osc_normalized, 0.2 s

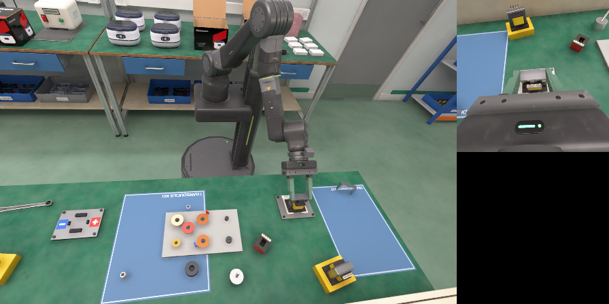R -177 672 71, 0 79 -61, 100 0 0, 51. Base. Camera 178 1005 687, -16 -65 -74, -99 12 10

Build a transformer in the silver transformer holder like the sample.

[0.000, -0.001, -0.033, 0.000, 0.000, 0.000, 0.24, 0.000, 0.000, 0.000]
